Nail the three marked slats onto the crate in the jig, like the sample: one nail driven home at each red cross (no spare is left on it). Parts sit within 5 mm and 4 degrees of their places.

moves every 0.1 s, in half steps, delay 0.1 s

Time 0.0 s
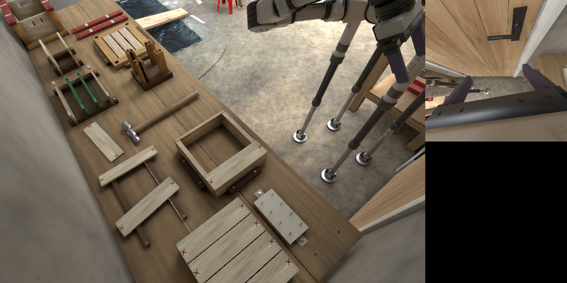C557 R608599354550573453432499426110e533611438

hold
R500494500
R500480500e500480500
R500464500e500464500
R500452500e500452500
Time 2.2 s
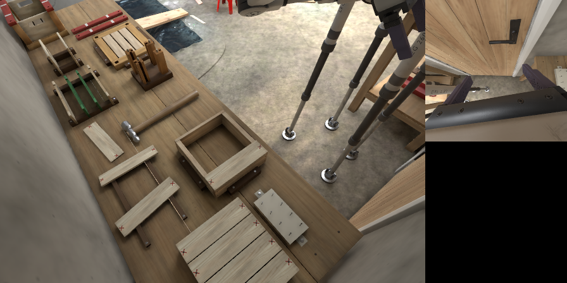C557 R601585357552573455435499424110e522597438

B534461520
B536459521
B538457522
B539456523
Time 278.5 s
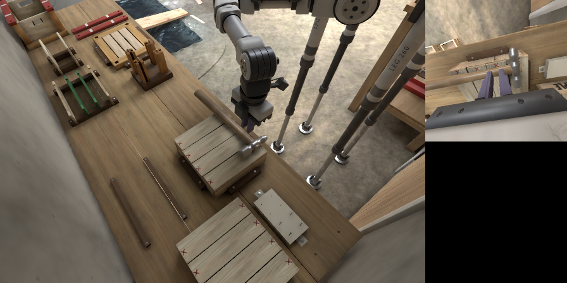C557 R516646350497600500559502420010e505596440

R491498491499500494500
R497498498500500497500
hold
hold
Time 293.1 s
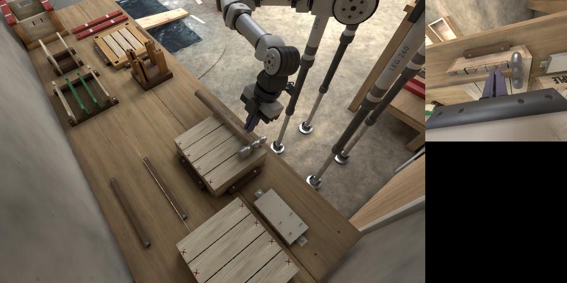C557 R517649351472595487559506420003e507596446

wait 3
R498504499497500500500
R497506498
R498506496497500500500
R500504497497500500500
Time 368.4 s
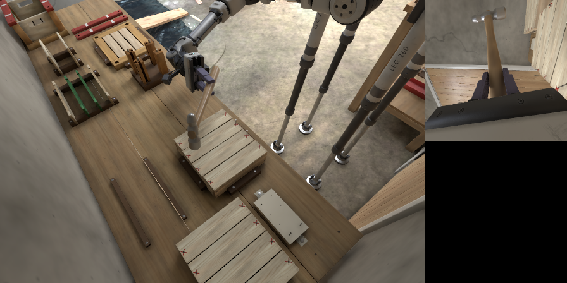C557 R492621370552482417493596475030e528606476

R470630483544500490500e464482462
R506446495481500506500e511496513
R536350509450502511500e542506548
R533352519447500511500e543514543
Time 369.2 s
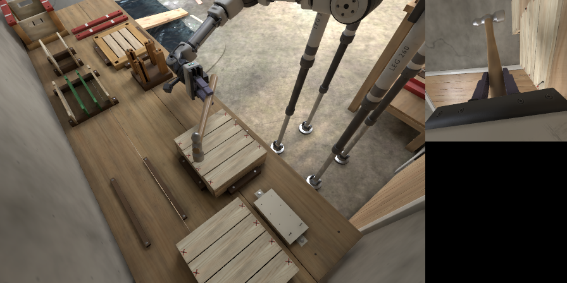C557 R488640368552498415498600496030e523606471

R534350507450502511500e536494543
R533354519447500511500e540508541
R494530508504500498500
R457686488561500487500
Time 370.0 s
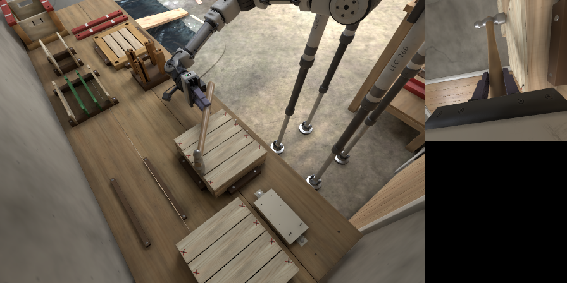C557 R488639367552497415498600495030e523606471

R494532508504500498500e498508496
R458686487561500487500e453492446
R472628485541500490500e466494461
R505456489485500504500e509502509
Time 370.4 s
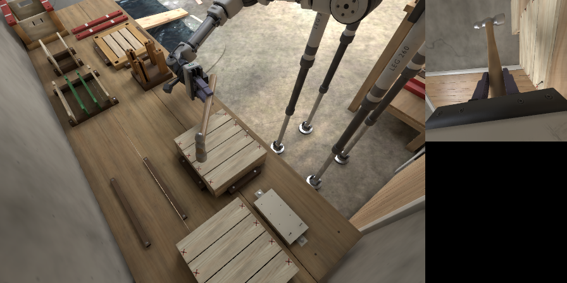C557 R488640368552498415498600497030e523605471

R521400498470502508500e525502530
R516418502471500506500e519510518
R506468502483498500500e511512508
R502490501e505506504
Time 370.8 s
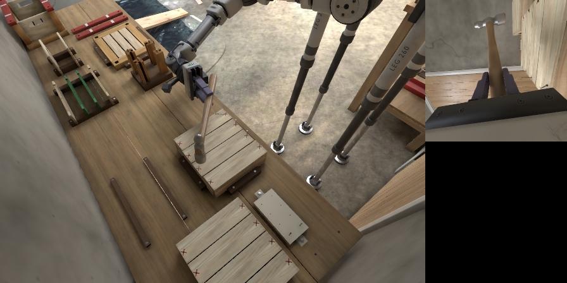C557 R490630367552491415495599486030e524605473

Re503510500
hold
hold
hold
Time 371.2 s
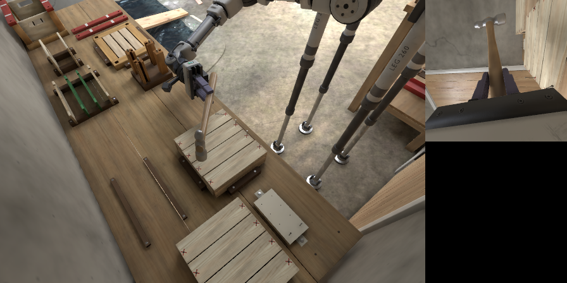C557 R490629367553490416495599485030e525605473

R500498500
hold
R500488503492502501500
R501446513476508500500
R498430520470512498500
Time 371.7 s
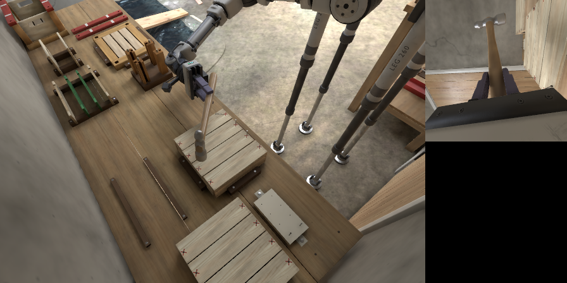C557 R490629367552489415495599484030e525605473

R487560501515510493500
R476696478564504487500e459478461
R486630478543500492500e466480468
R500454493485498504500e505494506
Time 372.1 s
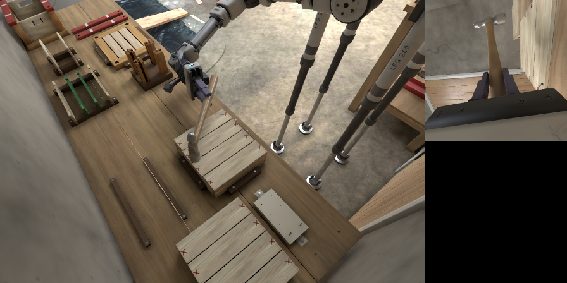C557 R488641367546496411500600496030e525607473

R510398503468500507500e522504524
R508418506471500506500e517506517
R502468504e511512508
R500488500e506512502
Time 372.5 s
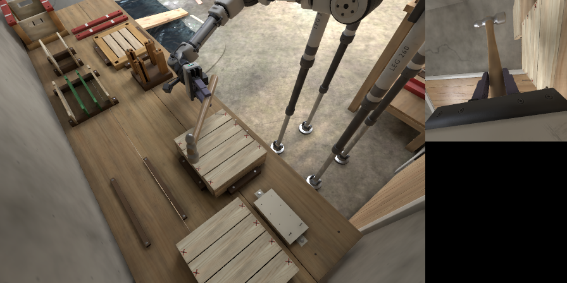C557 R488631366547489412497599486030e526606474

Re503508500
Re503510500
hold
hold
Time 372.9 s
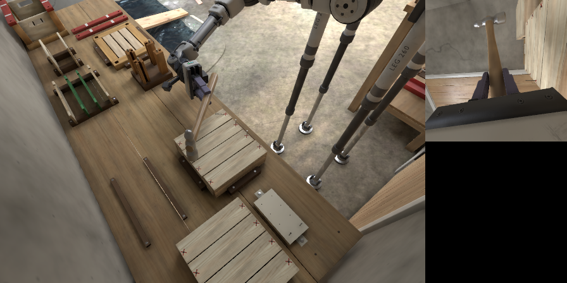C557 R488630366547488412497599485030e526606474

hold
R511446515476498505500
R515428523470496508500
R498554506514496498500
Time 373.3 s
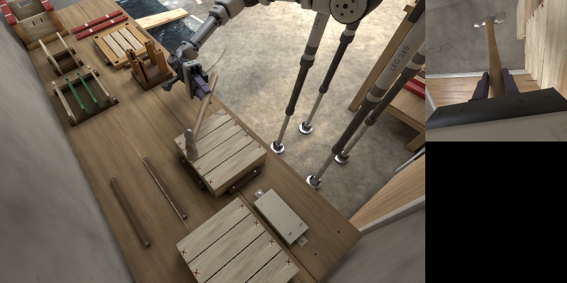C557 R489627367547485413497598481030e527607475

R478698479565498488500e453482452
R481630479543500492500e468478469
R500456493485500504500e505496506
R512398504468502507500e525502528
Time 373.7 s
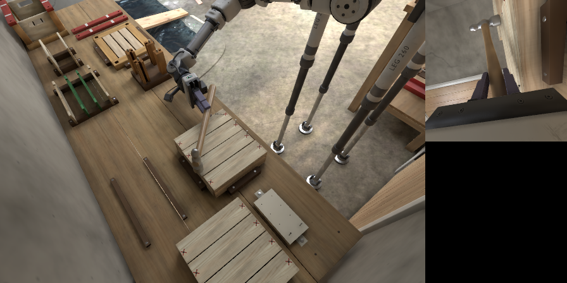C557 R487644366549499413500600499030e522606470

R510416507471500506500e519506518
R504468505483500503500e510514507
R502488501e505508504
Re504510501
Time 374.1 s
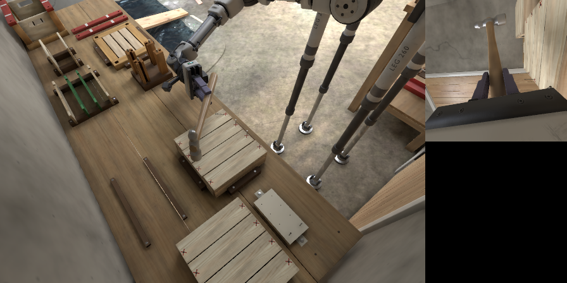C557 R488630367548489413496599485030e526606474

hold
hold
hold
hold
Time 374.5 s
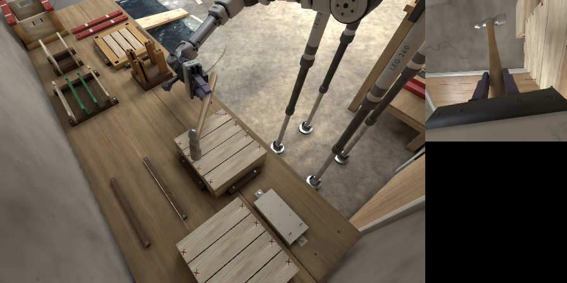C557 R489630367548489413496599485030e526606474

hold
R504496505
R509494511
R518492523494502498500
R527492531
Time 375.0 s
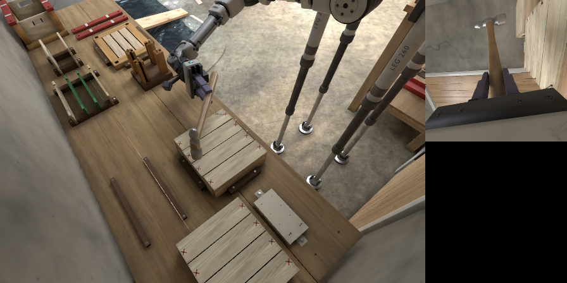C557 R489629368548489413496599485030e527606475

R534490542
R541488549494502501500
R545486557
R548486559494504501500
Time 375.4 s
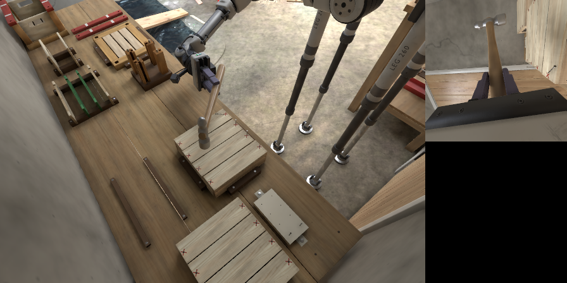C557 R496628376547488413497599484030e534605483

R550486563496504499500
R552486565496504499500e569474547
R552486565e568476542
R550488561494502501500e569480537
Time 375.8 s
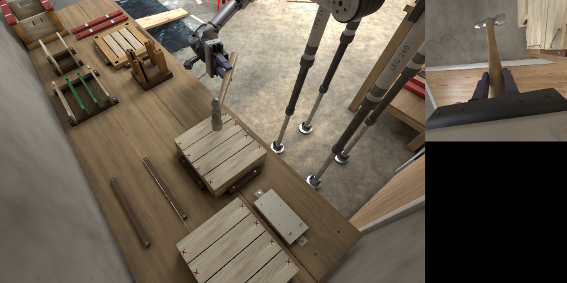C557 R506626389544488411497599485030e548601493

R546488556494502501500e568488532
R541488552494504501500e565488527
R536488546e558490522
R532492538494502501500e552496517
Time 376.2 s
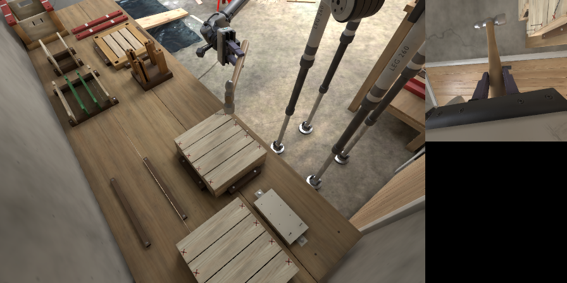C557 R515624400542487410496599484030e561596499

R523492526e538498512
R514494518e524502508
Re512504504
hold
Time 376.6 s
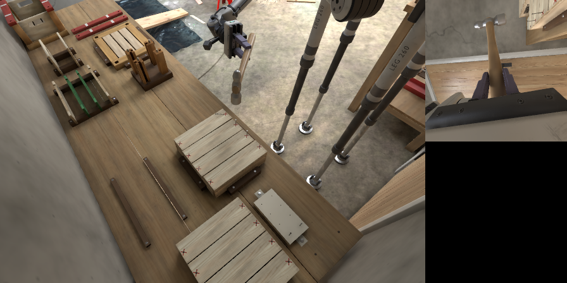C557 R520623407541487410496599484030e569594502

hold
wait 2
R501480498489500502500
R501480496490500503500e502496501
R496560485517500497500e470480493
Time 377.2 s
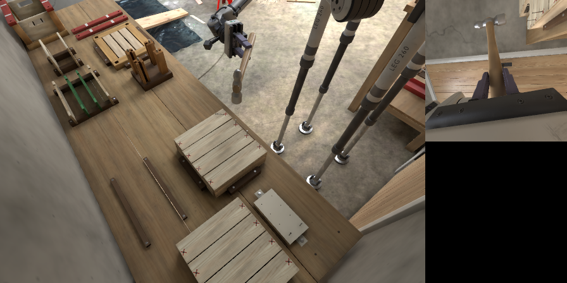C557 R520622407541486410496598483030e569594502

R494640478544500490500
R495586486525500493500
R500464500485500504500
R504416508474502509500
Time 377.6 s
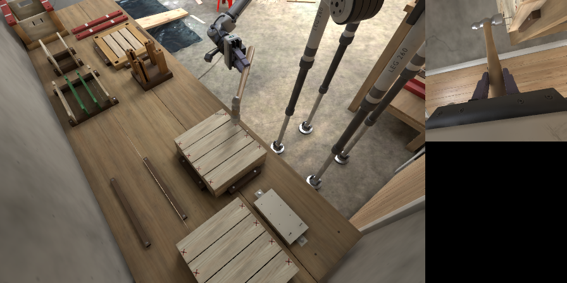C557 R519637404541499409499600498030e562592500

R507420510471500509500
R503454507480500503500
hold
hold
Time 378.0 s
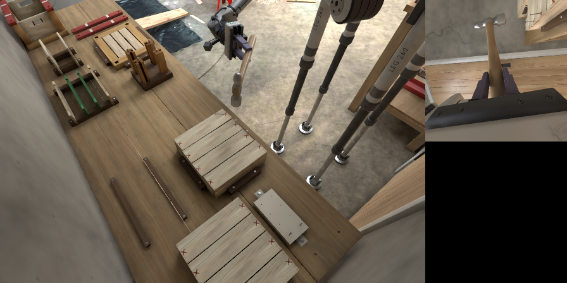C557 R520623405541488409495599485029e568593502

R502498501
hold
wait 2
R501472506486498502500
R501466508483498503500
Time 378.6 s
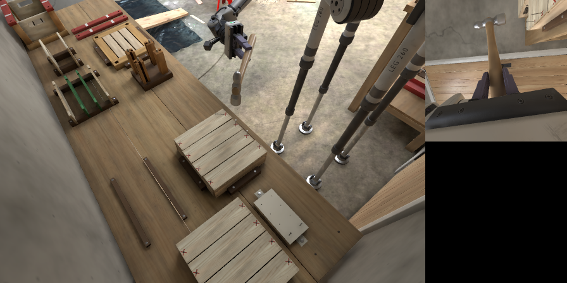C557 R520623405541488409496599485029e568593502

R496558495516500494500
R491654479549500486500e444478485
R493596483530500492500e459484488
R501460498484500506500e512506504
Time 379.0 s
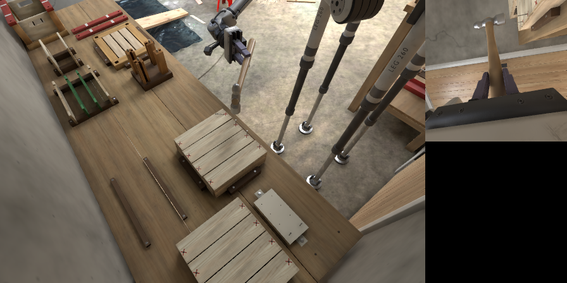C557 R519634404541499409500600499029e563592500

R508386516463502510500e544506514
R512392521460500511500e541514512
R499524502501498498500
R488638482544498487500
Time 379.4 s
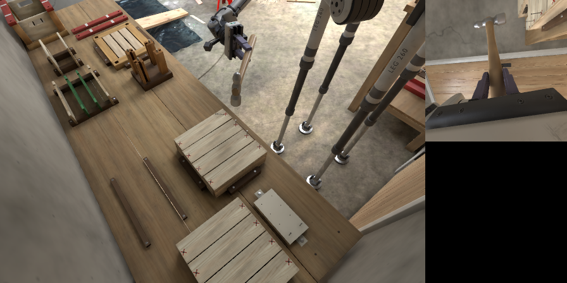C557 R521622406541486410495598483029e568593502

R493596483529500491500
R501464498485500504500
R506412509474502509500
R507420510471500509500e526498509
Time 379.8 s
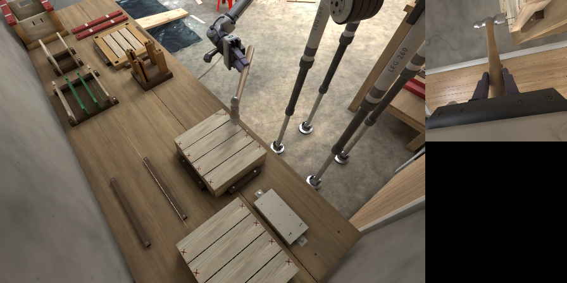C557 R519634404541497409500600496030e564593500

R504458508480500503500e512502504
Re504504501
R500496500494500501500
hold
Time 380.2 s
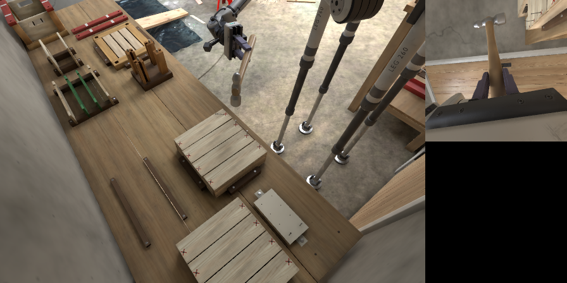C557 R520624405541488410497599485029e567592501

hold
R500496500
hold
hold
R507452507479498505500
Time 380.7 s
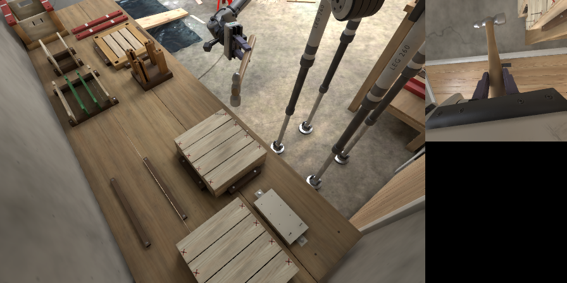C557 R520624405541488410496599485029e567593501

R512438511474498506500e514492505
R498558496515498496500
R481688479562500483500
R486620482540500489500e452484485
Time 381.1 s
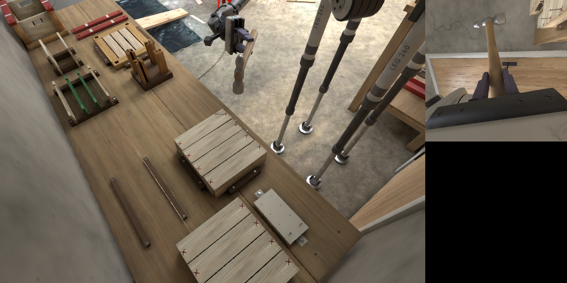C557 R521621406542485411495598481029e566591501

R504450495481500506500e511494505
R516358512456502513500e553496519
R518368520452500512500e554520517
R498532503504500498500
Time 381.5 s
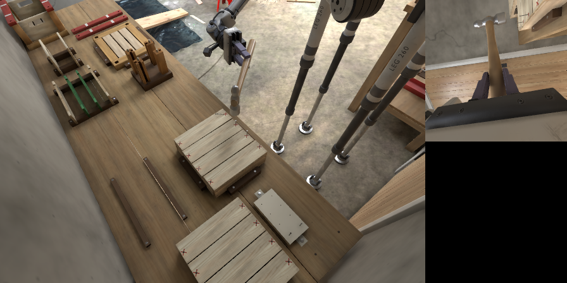C557 R520625404542490410497599487029e564589501

R480678483555500485500
R486620482540500489500
R502458494485500504500e509496504
R509402501471500509500e531488512
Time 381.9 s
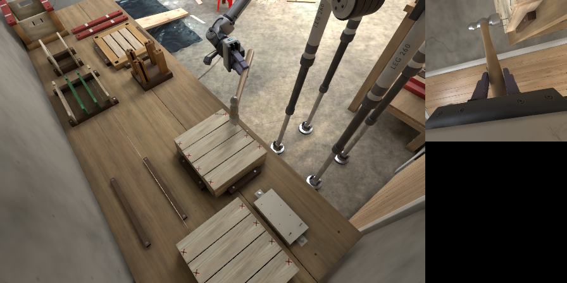C557 R519639403542499409501600499030e560592499

R508424503477500508500e521492508
R502466504e514500505
R500490500494500501500e508508503
R500494500e500506500
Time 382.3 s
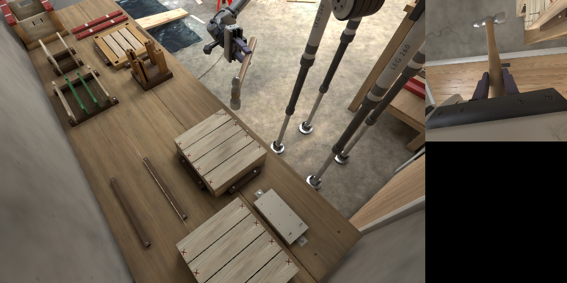C557 R520625404542489410497599486029e564590501

Re500510500
hold
hold
R501496498493500503500
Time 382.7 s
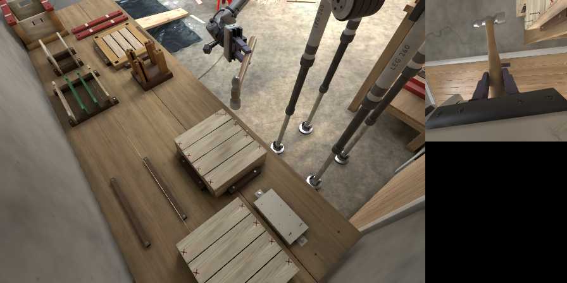C557 R520625404542489410497599487029e564590500

hold
hold
R511444513477498508500
R516422519470496511500
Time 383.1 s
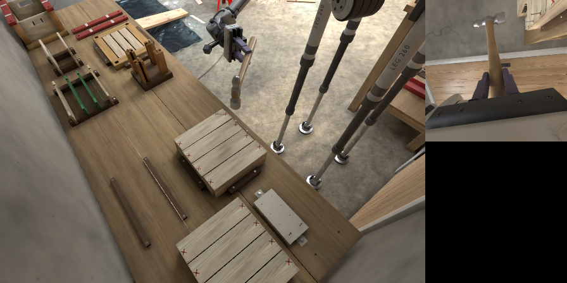C557 R520625403542489410496599486029e564591500

R498552506513498499500
R472698487563500484500
R479630485541500488500e446482483
R505448494479500505500e509490504
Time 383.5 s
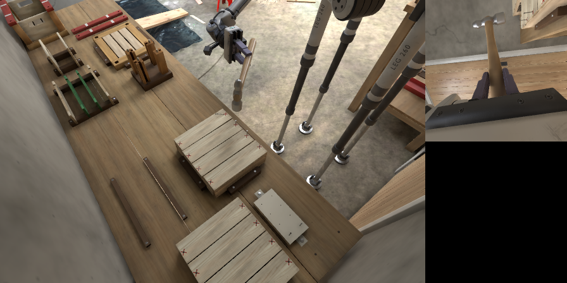C557 R519635404543499410498600497029e561592500

R521346508452502515500e555494520
R524356518448500514500e556516518
R496534505504500498500
R472690487559500483500
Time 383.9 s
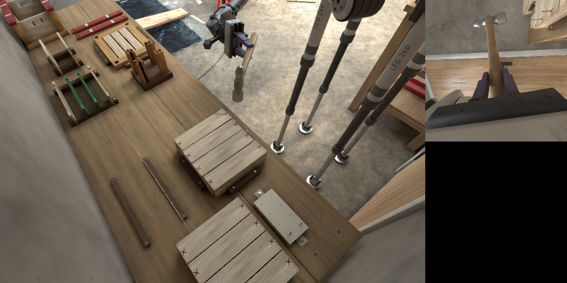C557 R522618405544483412492597478029e566591501

R479628485541500488500
R505448494481500506500e515498506
R523346509452502515500e555490520
R526356519448500514500e556508518
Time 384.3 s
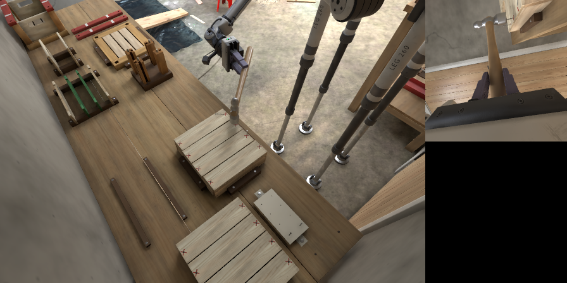C557 R519634403543496410498600495030e561592499

R496534505504500498500
R472688487559500483500
R479628485541500488500
R505446494481500506500e514498505
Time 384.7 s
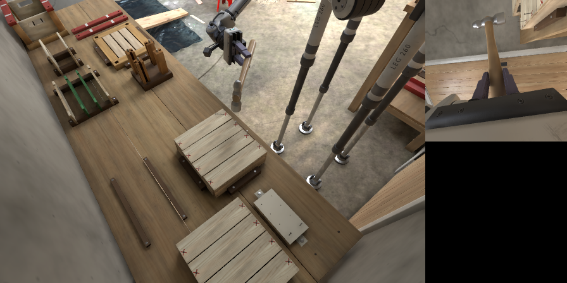C557 R519636403544498410498600497029e560592499

R521346508452502515500e556494521
R526354519448500514500e556508518
R498534506504500498500
R471688489559500483500
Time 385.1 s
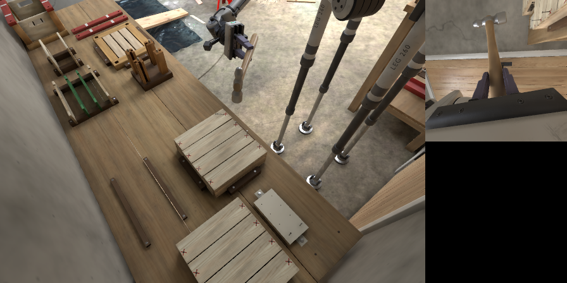C557 R522619404544483412492597478029e566592501

R479630485541500488500e448496483
R503456492485500504500e509496504
R514396498470500511500e532490513
R512422501473500507500e527508510
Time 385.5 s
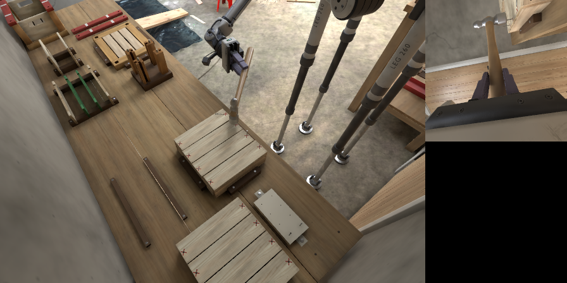C557 R519635402543497410498600496030e560592499

R503466502483500503500e512512504
Re506510502
hold
hold
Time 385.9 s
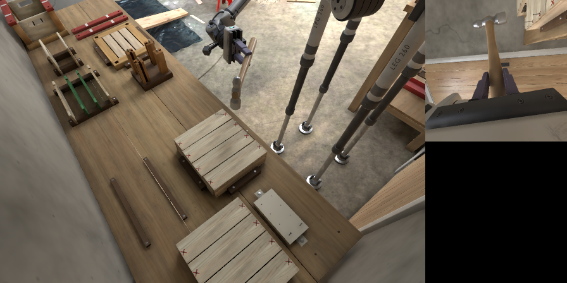C557 R520626402544489411494599485029e563591500

hold
hold
R510446510476498505500
R516426516469496505500
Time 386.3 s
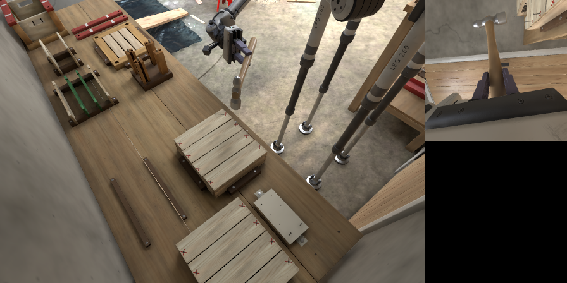C557 R520625403544489411494599485029e563592500

R494558501512498494500
R470704483563500481500e418494470
R477632484543500489500e445490480
R505446494481498506500e517500507
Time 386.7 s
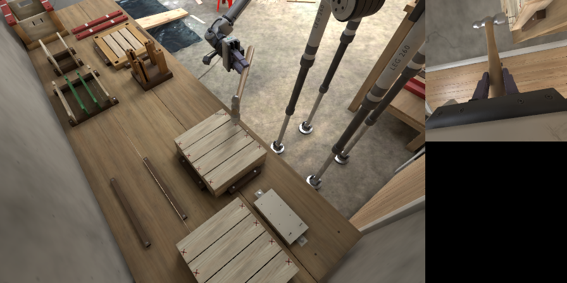C557 R518642402545501411501600501031e559593498

R526342509451502514500
R528354520449500513500
R495532506504500498500e494506498
R468692487559500483500
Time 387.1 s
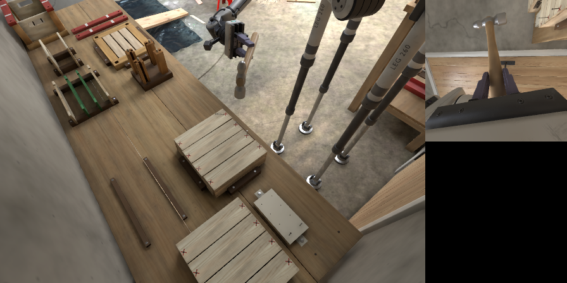C557 R522618404546481413493597475029e565593501

R477630484541500488500
R506446492481500506500
R526344509452502515500e558496522
R526352521449500515500e553500519
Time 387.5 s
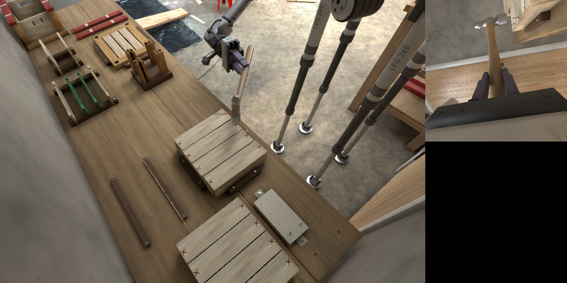C557 R519631401545492411497599490029e559594498

R495532506504500498500
R471692486559500483500
R478632482541500488500e445494480
R505448494482500504500e509494504
